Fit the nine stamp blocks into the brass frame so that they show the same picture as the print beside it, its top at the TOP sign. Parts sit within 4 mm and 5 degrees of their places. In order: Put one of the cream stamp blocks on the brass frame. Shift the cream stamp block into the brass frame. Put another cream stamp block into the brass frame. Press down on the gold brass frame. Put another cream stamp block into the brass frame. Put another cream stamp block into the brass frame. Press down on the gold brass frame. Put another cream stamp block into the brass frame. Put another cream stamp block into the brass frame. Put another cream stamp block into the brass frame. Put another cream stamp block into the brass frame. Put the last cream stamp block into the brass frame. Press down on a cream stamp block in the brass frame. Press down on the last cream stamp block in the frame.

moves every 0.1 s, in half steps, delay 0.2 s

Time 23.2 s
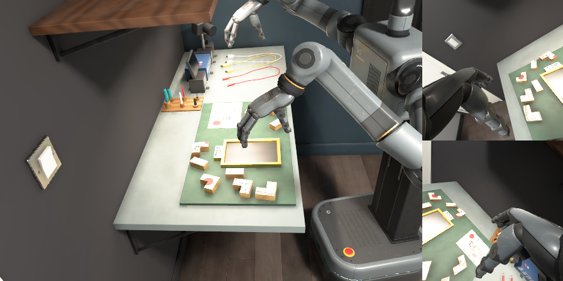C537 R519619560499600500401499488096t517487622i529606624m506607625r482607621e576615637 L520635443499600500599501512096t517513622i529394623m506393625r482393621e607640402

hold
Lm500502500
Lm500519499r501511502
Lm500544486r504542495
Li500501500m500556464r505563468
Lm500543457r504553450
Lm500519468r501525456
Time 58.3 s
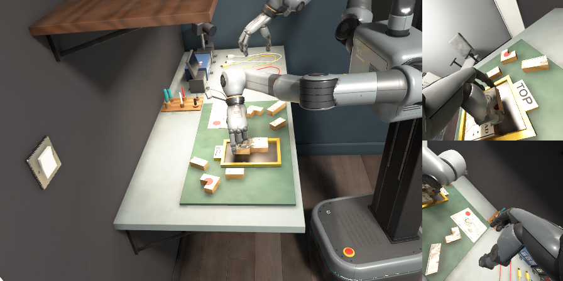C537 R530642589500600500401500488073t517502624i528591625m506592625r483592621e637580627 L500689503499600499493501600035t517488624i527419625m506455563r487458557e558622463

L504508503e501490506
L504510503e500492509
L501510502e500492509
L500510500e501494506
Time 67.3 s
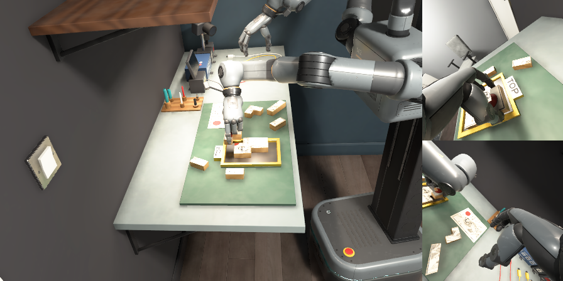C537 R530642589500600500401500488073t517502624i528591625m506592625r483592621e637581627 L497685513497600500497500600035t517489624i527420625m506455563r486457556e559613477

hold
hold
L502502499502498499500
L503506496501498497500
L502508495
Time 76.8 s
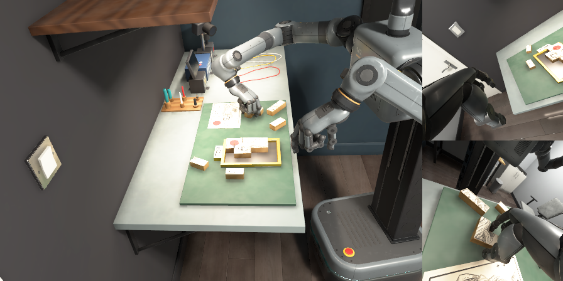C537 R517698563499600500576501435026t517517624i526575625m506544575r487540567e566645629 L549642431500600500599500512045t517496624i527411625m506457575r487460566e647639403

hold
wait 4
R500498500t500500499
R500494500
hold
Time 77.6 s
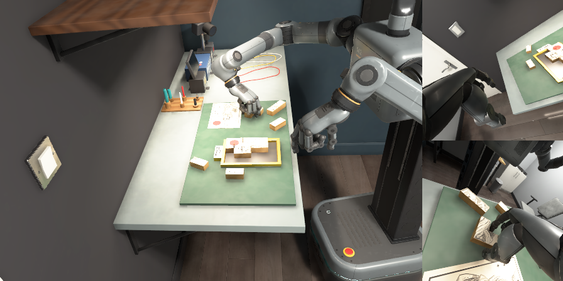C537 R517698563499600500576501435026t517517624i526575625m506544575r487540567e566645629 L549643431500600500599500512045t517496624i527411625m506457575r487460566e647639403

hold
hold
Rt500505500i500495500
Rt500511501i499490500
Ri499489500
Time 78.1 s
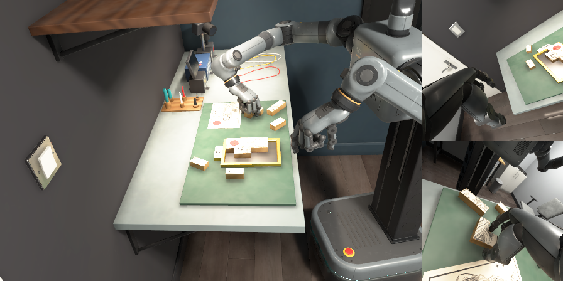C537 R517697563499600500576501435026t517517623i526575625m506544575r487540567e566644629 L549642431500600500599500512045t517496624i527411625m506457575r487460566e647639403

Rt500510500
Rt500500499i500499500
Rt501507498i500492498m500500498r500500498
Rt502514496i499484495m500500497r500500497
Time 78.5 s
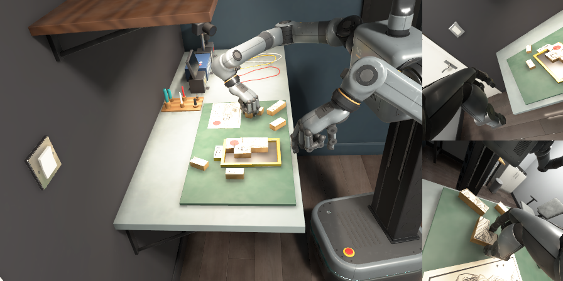C537 R517697563499600500576501435014t517525624i525567625m506544575r487540567e566644629 L549642431500600500599500512045t517496624i527411625m506457575r487460566e647639403

Rt502520494i498480492
R501494502m500500497r500500497
R500482500t503521494i498480493m500500497r500500497
R500462496t505521494m500500497r500500497
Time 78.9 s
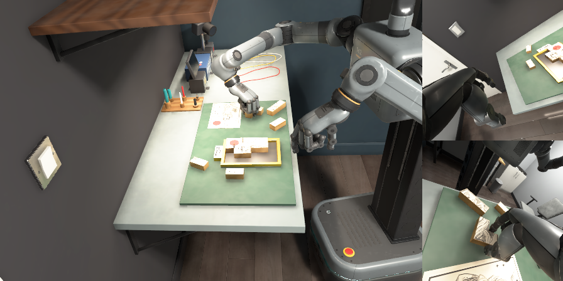C537 R517697563500600500576501435012t515526623i525565624m506544572r487541564e566644629 L549643431500600500599500512045t517496624i527411625m506457575r487460566e647639403

R500440487500498500500m500500497r500500497
R499440462500494500500m500500497r500500497
R499462427502488499500
R499486400501484497500m500500497r500501497e448504432
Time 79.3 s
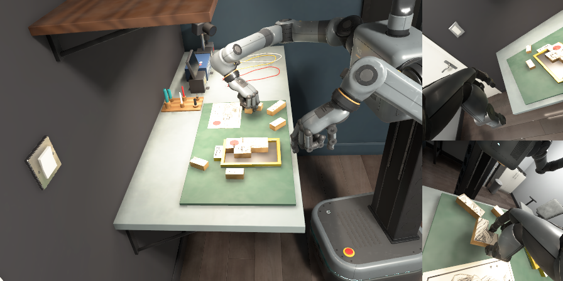C537 R517687561499600500577501436012t515526623i525565625m506544569r487541561e564641627 L549642431500600500599500512045t517496624i527411625m506457575r487460566e647639403

R499496386500482500500
R499500382500482500500
R501500381500482500500m500501498r500501499
R501500381498482501500
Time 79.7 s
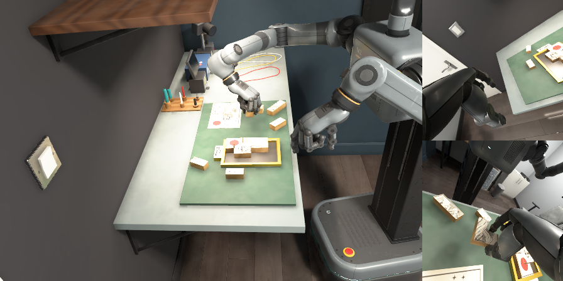C537 R517684542500600501583500444012t515526623i525565625m506544566r487541558e555642615 L549643431500600500599500512045t517496624i527411625m506457575r487460566e647639403

R501500381498482501500e471492392
R499500382499482503500e479486385
R499500382499482503500e488482377
R500504393498484501500t506521494
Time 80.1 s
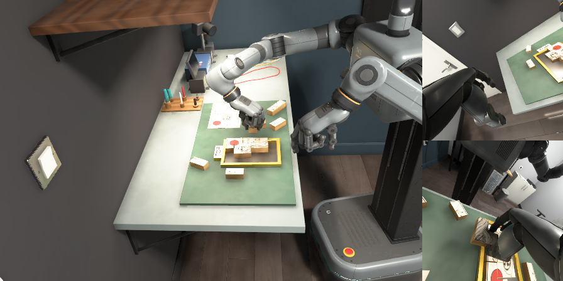C537 R517684512501600501591500458012t515526623i525565625m506545564r486542557e546642585 L549642431500600500599500512045t517496624i527411625m506457575r487460566e647638403

R498506411498488501500
R500510442499492503500
R499514476499496503500
R498512496
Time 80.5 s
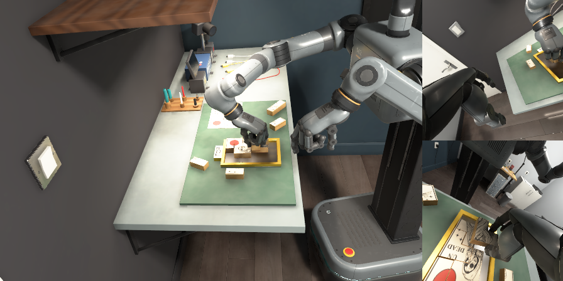C537 R518685491500600501595500468012t516526623i525565625m506545564r486542557e547640562 L549643431500600500599500512045t517496624i527411625m506457575r487460566e647639403

R498506501
R500502500
hold
R500500500
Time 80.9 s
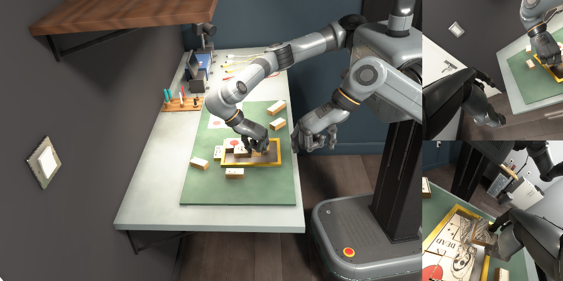C537 R517688489500600500595500469012t516526623i525565625m506545564r486542557e547640561 L549642431500600500599500512045t517496624i527411625m506457575r487460566e647639403

hold
hold
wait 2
R500500500501504497500
R498502501501508497500
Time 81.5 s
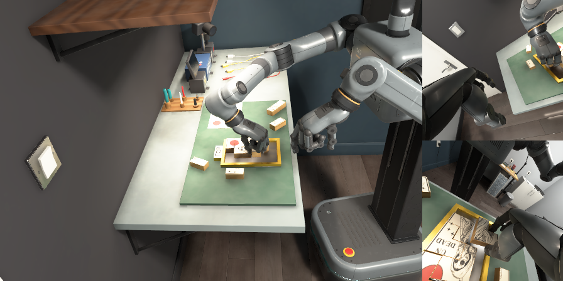C537 R517688489500600500595501469012t516526623i525565625m506545564r486542557e547640561 L549643431500600500599500512045t517496624i527411625m506457575r487460566e647639403

R496506502501510497500
R496506502501510497500
R498508501500508500500t506521494i498479492
R500508500
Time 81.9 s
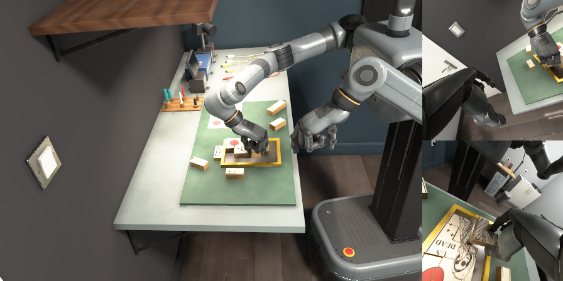C537 R517689489502600501593499463012t516526623i525565625m506545564r486542557e547641561 L549643431500600500599500512045t517496624i527411625m506457575r487460566e647639403

R500510500500500500500
R498510501
R499510503
R500508504
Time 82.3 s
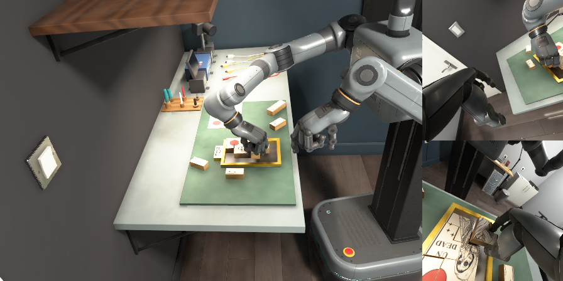C537 R517691489502600501592499461012t517526623i525565625m506545564r486542557e548642562 L549642431500600500599500512045t517496624i527411625m506457575r487460566e647639403

R498508505
R497510504
R498510501
R500510500
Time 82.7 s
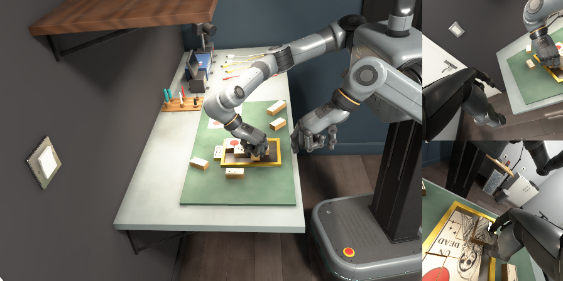C537 R516693490502600501592499461012t517526623i525565625m506545564r486542557e548643562 L549643431500600500599500512045t517496624i527411625m506457575r487460566e647639403

R502510499
R502508499
R500506500
R500504500
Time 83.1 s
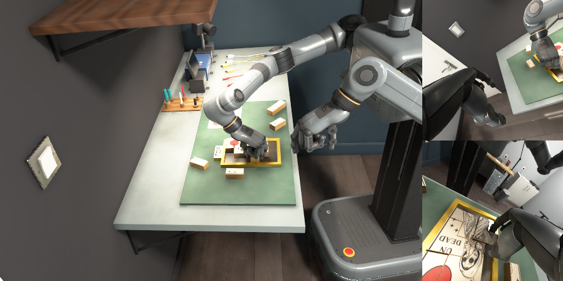C537 R516695490502600501592499461013t517526623i525565625m506545564r486542557e548644562 L549643431500600500599500512045t517496624i527411625m506457575r487460566e647639403

R500502500
hold
hold
Rt502512497i499488496
Rt500501500i500499500
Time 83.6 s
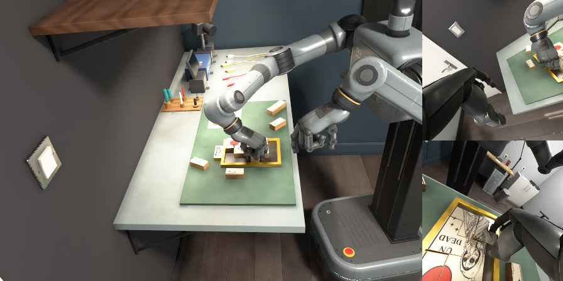C537 R516696490502600501592499461014t517525623i525566625m506545564r486542557e548644561 L549643431500600500599500512045t517496624i527411625m506457575r487460566e647639403

Rt500499500i500501500
Rt500498500i500501500
R500498500500498500500t500498500i500502500
Rt500498500i500502500
R500496500t500495500i500506500m500499504r500499503
R500494500t500496500m500499507r500498506
R500486500m500498507r500498507
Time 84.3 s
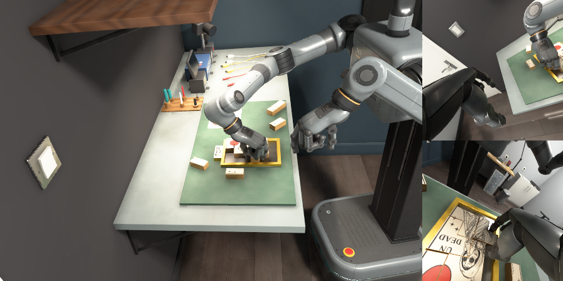C537 R516696490502600501593499462018t517523623i525569625m506545564r486542557e548644561 L549643431500600500599500512045t517496624i527411625m506457575r487460566e647639403

R501474502m500500506r500499506
R504456507500504500500m500500504r500500504e493482521
R509444518500508500500m500501503r500500503e488478544
R525458546500518500500
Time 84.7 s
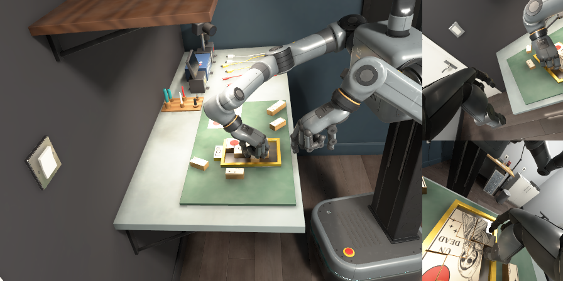C537 R516691490501600501592499462023t517519623i526573625m506543572r487540564e547642563 L549643431500600500599500512045t517496624i527411625m506457575r487460566e647639403

R541480573500530500500m500500501
R551494593499536498500m500500501
R557498601499540498500
R560500602500542500500e547508653
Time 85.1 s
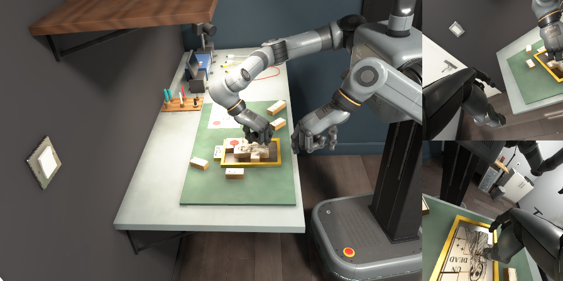C537 R522684501500600501585500447023t517519623i526573625m506544574r487540567e546644589 L549643431500600500599500512045t517496624i527411625m506457575r487460566e647639403

R560500602500542500500e561492646
R557498601499542498500
R556502599499540498500
R549510585502534499500
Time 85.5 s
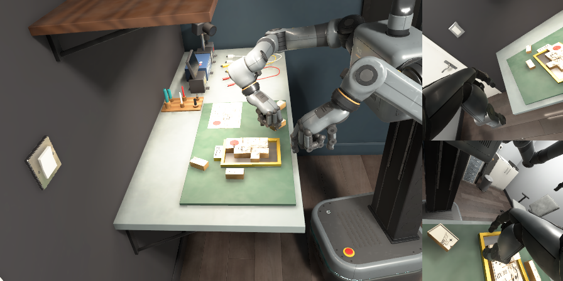C537 R535683524500600500564500423023t517519623i526573625m506544575r487540567e560643622 L549643431500600500599500512045t517496624i527411625m506457575r487460566e647639403

R537518564502526499500
R520520535502514499500
R506520513
R499514503499500498500
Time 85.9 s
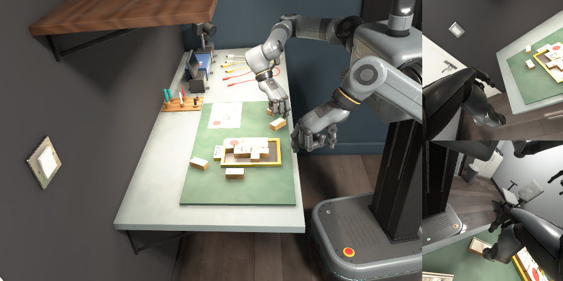C537 R544686541499600500545501411023t517519623i526573625m506544575r487540567e575639638 L549642431500600500599500512045t517496624i527411625m506457575r487460566e647639403

R498508501
R500502500500500500500
hold
hold
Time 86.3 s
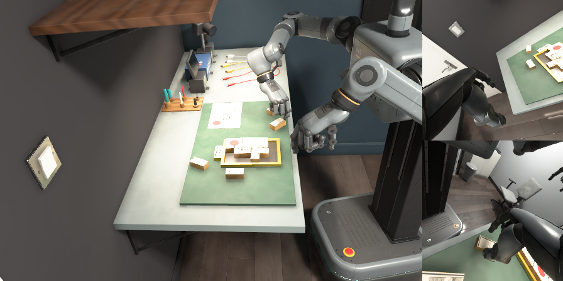C537 R544689541500600500544500410023t517519623i526573625m506544575r487540567e575639638 L549643431500600500599500512045t517496624i527411625m506457575r487460566e647639403

hold
R500508500500502500500t500498500i500502500
R502516499
R502524499
